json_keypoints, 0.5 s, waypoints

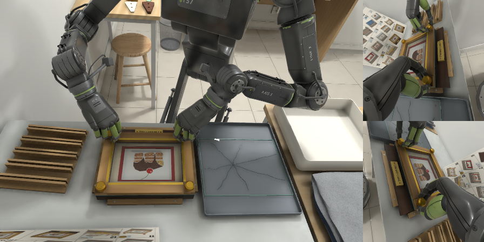R 464 -122 857, -1 -1 -100, 32 95 -1, 19, tips 14 29 124, 24 62 125, 6 64 125, -10 40 66, -22 39 59. L 366 88 857, 0 0 -100, -78 63 0, 16, tips 15 -31 124, 24 -64 126, 6 -61 124, -9 -40 63, -22 -39 57. Base. Camera 828 210 1452, -64 -20 -75, -39 92 9
{"right": {"points": [465.7, -121.4, 976.7, 458.1, -140.8, 857.0, 470.7, -104.1, 856.5], "thumb": [14.4, 29.0, 124.2], "index": [23.9, 61.9, 125.4], "middle": [6.4, 63.7, 125.0], "ring": [-9.6, 39.8, 65.6], "little": [-21.6, 39.4, 59.1]}, "left": {"points": [365.9, 88.1, 976.9, 352.1, 99.4, 856.9, 380.5, 76.6, 857.0], "thumb": [15.3, -31.1, 123.9], "index": [23.7, -63.8, 125.9], "middle": [6.4, -61.3, 124.2], "ring": [-9.4, -39.9, 63.4], "little": [-21.6, -39.4, 57.2]}, "base": [0.0, 0.0, 0.000]}

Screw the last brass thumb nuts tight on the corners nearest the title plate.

{"right": {"points": [466.2, -122.1, 976.9, 455.4, -123.8, 857.0, 475.2, -121.3, 856.8], "thumb": [16.5, 43.8, 119.6], "index": [22.1, 54.4, 122.6], "middle": [5.9, 56.7, 121.9], "ring": [-9.5, 39.8, 60.5], "little": [-20.5, 39.4, 55.7]}, "left": {"points": [368.0, 88.7, 978.4, 369.5, 97.8, 858.3, 365.1, 78.3, 858.5], "thumb": [15.5, -41.9, 120.7], "index": [22.6, -53.6, 122.9], "middle": [5.9, -55.9, 122.9], "ring": [-9.9, -39.9, 59.8], "little": [-20.7, -39.9, 54.4]}, "base": [-0.1, -0.1, 0.000]}
